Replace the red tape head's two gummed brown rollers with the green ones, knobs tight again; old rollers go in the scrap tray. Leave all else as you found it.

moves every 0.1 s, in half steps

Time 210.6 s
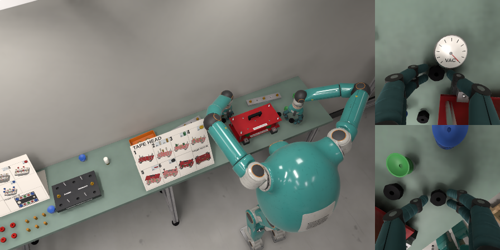C557 R648943546500600500593500463035t500473645i512525647m488525646e715857531 L543944548500600500592500539034t500526646i512475647m488475646e520854484

R500500500t500504500i500495500m500495500 Lt500495500i500505500m500505500
Rt500504500i500495500m500495500 Lt500494500i500505500m500505500
Rt500504500i500495500m500495500 Lt500495500i500505500m500505500
Rt500504500i500495500m500495500 Lt500499500i500505500m500505500
Rt500499500i500499500m500495500 Lt500495498i500503499m500503499
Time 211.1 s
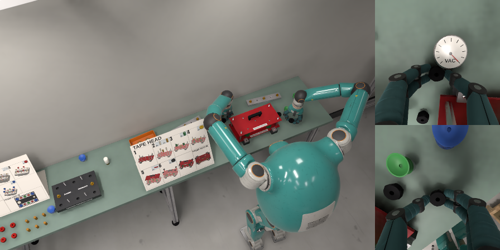C557 R648943546500600500593500463026t500477645i512520647m488520647e715856531 L543944548500600500592500539025t500521646i512479647m488479647e520854484

Rt500504499i500497499m500498499 Lt500488495i500508497m500508497
R500498500t500512496i500492497m500493497 L500498500t500480492i500513495m500512495
R500484500500498500500t500519493i500487495m500488495 L500482500500494500500t500480492i500515495m500514495
R500466500500490500500t500519492i500486495m500487495 L500462500500484500500m500514495
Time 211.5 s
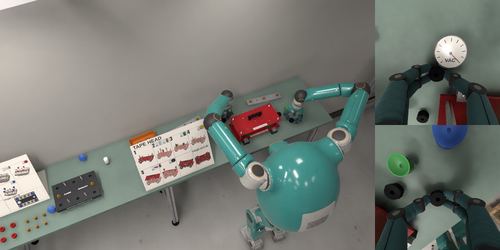C557 R648942546500600500593500463023t500479645i512519646m488518646e715855530 L543943548500600500591500540022t500519645i512480647m488480646e520853484

R500450500500458500500t500519493i500485495m500486495 L501442498501450498500i500515494
R497442501500426500500t500518493 L501434498501418498500e504448491
R495438502500410500500 L501430498502402501500
R492438503500406500500 L501430498500398500500
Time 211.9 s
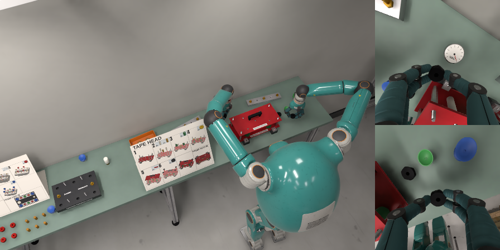C557 R647930546500600500600500509022t500480645i512519646m488518646e717851529 L543929548500600500559500581022t500519645i512480646m488480646e521843482

R485438505500406500500e494476498 L503426497500398500500
R479442509501406498500e483476504 L504428495500398500500
R469448511501406498500e474484511 L505430493501398498500
R462456515500406500500e465490516 L507430494503398499500
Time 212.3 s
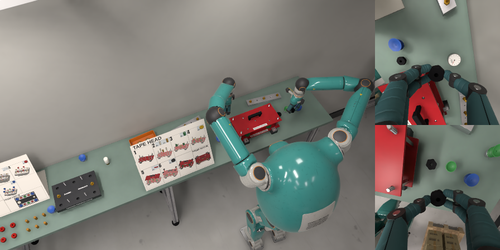C557 R643917548500600500570500571022t500480645i512519646m488518646e714846529 L544913547500600500487500599022t500519645i512480646m488480646e523832479

R454466518500406500500 L508430490500398500500
R449474520500406500500 L513434484500398500500
R443484522500406500500 L523446475500398500500e525442476
R441492524501406498500 L533462466501398498500
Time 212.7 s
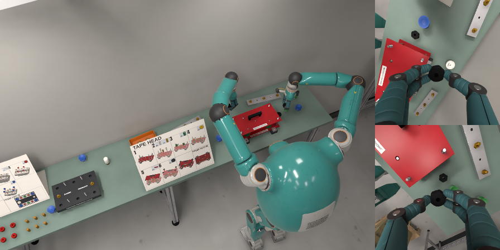C557 R633912551500600500517500599022t500480645i512519646m488518646e704847534 L546901544500600500429500570022t500519645i512480646m488480646e528820474

R441498524503406499500 L538498466501398498500
R441500524502406501500e442508520 L533530466500398500500
R443502524500406500500 L523556475500398500500e511498505
R443502522500406500500 L514564486502398501500e497516512
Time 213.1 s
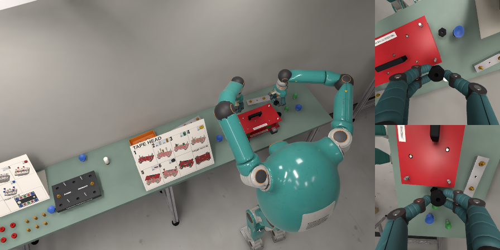C557 R619911557500600500442500582022t500480645i512519646m488518646e691849539 L554904536500600500400500493022t500519645i512480646m488480646e532814472

R455514516500414500500 L507564494501408498500
R471524512502428501500 L503556497501422498500
R487512506502458501500 L502528501502454501500
R497504501502486501500 L503508499500484500500
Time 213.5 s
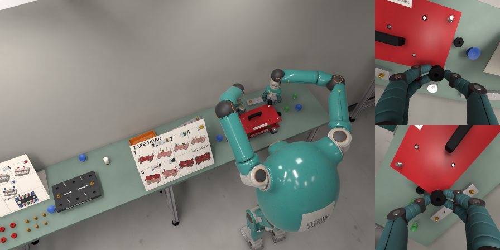C557 R612914560500600500410500543022t500480645i512519646m488518646e684853541 L555915536500600500419500442022t500519645i512480646m488480646e534817475

hold
hold
R500508500500500500500 L497506501
R500512500 L498512499
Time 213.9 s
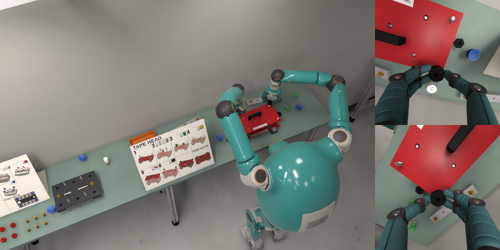C557 R612915560500600501409500542022t500480645i512519646m488518646e684853541 L555916535500600500420500441022t500519645i512480646m488480646e534817476

R500514500 L498514499
R500514500 L500514500
R500516500 L500516500
R500514500500508500500 L500514500502508501500
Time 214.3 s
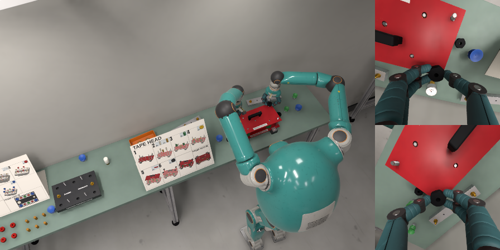C557 R612918560500600500409500542022t500480645i512519646m488518646e684854541 L555919535500600499419500441022t500519645i512480646m488480646e534819477

R500508500499548502500 L500508500502546501500
R498502499497592501500 L499502502500588500500
R498504499498614499500e496490498 L499502502497610501500
R498504499498620499500 L499502502497614501500
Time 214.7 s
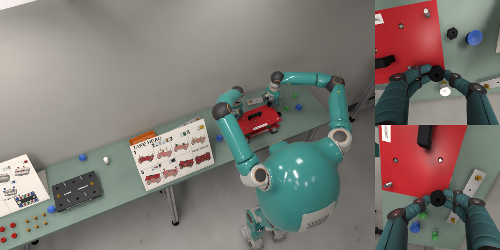C557 R612919560500600500446500584022t500480645i512519646m488518646e684854541 L555920536500600500400500491022t500520645i512481646m488481646e529822477

R498502499500620500500 L499502502499614502500
R498502499500620500500 L499502502499614502500
R497502501500620500500 L501502503499614502500
R497504501497620501500e496488498 L501502503497614501500
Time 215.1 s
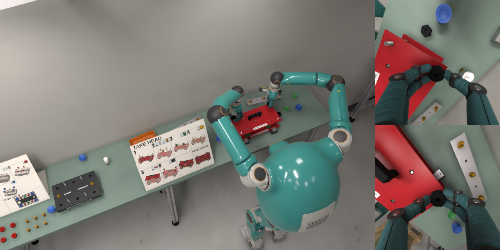C557 R612919560500600500520500598022t500480645i512519646m488518646e683853541 L555920536500600500421500561022t500520645i512481646m488481646e523828476

R497502501499620502500 L502502501499614502500
R497502501500620500500 L502502501499614502500
R499502502498620499500 L502502501499614502500
R499502502497620501500 L502502501497614501500e490518503
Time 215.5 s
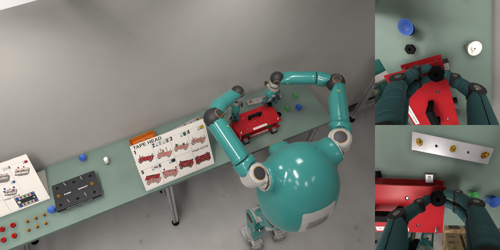C557 R612919560500600500593500537022t500480645i512519646m488518646e683850541 L556920536500600500503500600021t500520645i512481646m488481646e520833477

R499504502500620500500 L502502501497614501500
R499504502500620500500e496486498 L503504499499614502500
R499502502500620500500 L501502498500614500500
R499502502500620500500 L501502498498614499500
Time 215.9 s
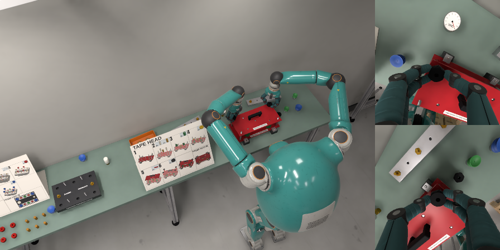C557 R612919560500600500587500451022t500480645i512519646m488518646e682848540 L556920536500600500577500564022t500520645i512481646m488481646e517837477

R501504503499620502500 L501502498497614501500e492514499
R502504501499620502500 L501504498499614502500
R502502501498620499500 L501504498499614502500
R502504501498620499500e494486498 L499502497497614501500
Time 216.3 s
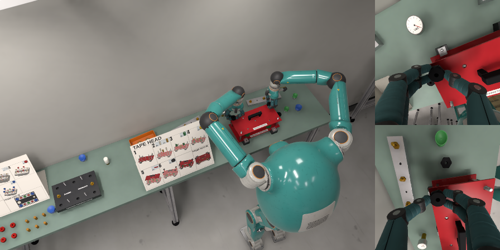C557 R612919560500600500518500402022t500479645i512519646m488518646e682846540 L556920536500600500599500484021t500519645i512481646m488481646e515841476

R500504500500620500500 L499502497497614501500
R500502500500620500500 L499504497497614501500e493512497
R501504498500620500500 L498504499498614499500
R501504498500620500500 L498504499497614501500
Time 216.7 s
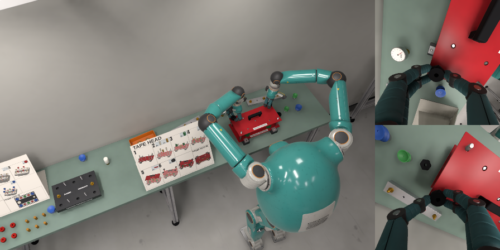C557 R612919560500600500435500424022t500479645i512519646m488518646e681843539 L556920535500600500554500416022t500519645i512481646m488481646e513844476

R501504498497618501500 L498504499497614501500
R501504498497610501500 L498504499497608501500e496510498
R501504498498570499500 L498504499500568500500
R498502499500526500500 L498504499500524500500
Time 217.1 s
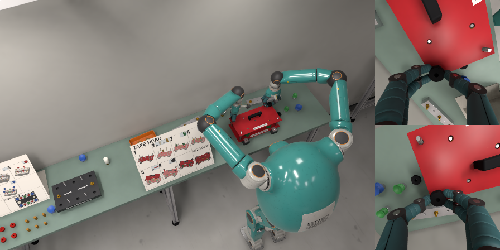C557 R612919560500600500401500487022t500479645i512519646m488518646e681841538 L555920535500600501486501401022t500520645i512481646m488481646e512846476

hold
hold
R501504498t500513495i500489496m500489496 Lt500486495i500511497m500511497
R501504498500496500500t500505499i500496499m500496499 L499502502500496500500t500495498i500504499m500504499
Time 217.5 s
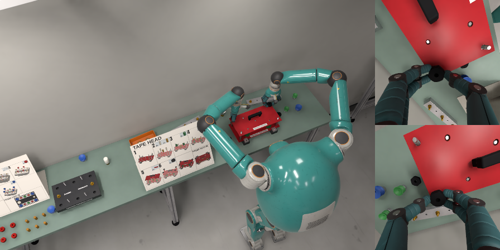C557 R612919560499600500401499489022t500479645i512519646m488518646e681841538 L555920535500600500484500401022t500520645i512480646m488480646e512846476

R500504500499490497500t500499500i500501500m500501500 L499502502500490500500t500501500i500499500m500499500
R500504500499478497500t500498500i500502500m500502500 L500504500500478500500t500502500i500498500m500498500
R500504500500442500500t500497500i500503500m500503500 L500504500500442500500t500503500i500497500m500497500
R500500500500402500500t500496500i500504500m500504500e506506502 L502500501500404500500t500504500i500496500m500496500
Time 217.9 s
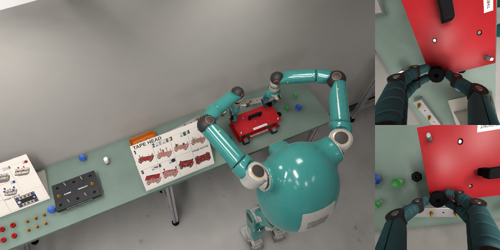C557 R612920560500600500409500460028t500476645i512522647m488521646e681842539 L555920535500600500515500401028t500523645i512478646m488478646e513846476

R500498500500384500500t500493500i500507500m500508500 L502498501503386499500t500507500i500493500m500494500e506482500
R499500502502382501500t500495500 L502500501503382499500i500495500
R499498502502384501500t500498500m500504500 L501496503503382499500
R500502500500384500500 L501502503501382498500e508484501
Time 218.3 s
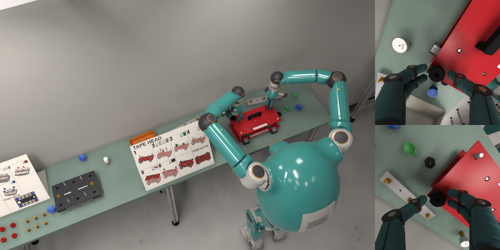C557 R612919560500600500472500404040t500471645i512528647m488528646e682844539 L556920536500600500585500448039t500529645i512472646m488472646e514843476

R497502501500382500500 L501500503501382498500
R497500501500382500500 L499500502503382499500
R498498499503382499500e499506502 L500500500503382499500
R498500499502382501500 L500500500501382498500e513480501
